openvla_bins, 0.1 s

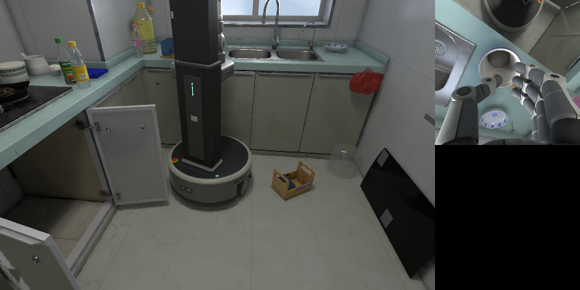R -89 -847 1733, -13 86 49, -91 9 -41, 19, tips 0 -22 176, 30 20 178, 0 20 178, -30 20 178. Base. Camera 1253, 0 -84 -54

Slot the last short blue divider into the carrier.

115 125 133 128 115 119 33 128 128 128 128 128 128 128 128 128 128 128 128 128 128 128
